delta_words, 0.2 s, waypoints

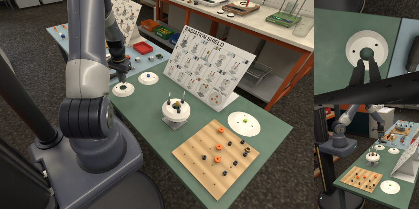R -179 578 733, 0 100 -1, -89 1 46, 13. Base. Camera 644, 1 72 69, 100 -2 0

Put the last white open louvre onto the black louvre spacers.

R left 1 down 10 near 1 B500500500
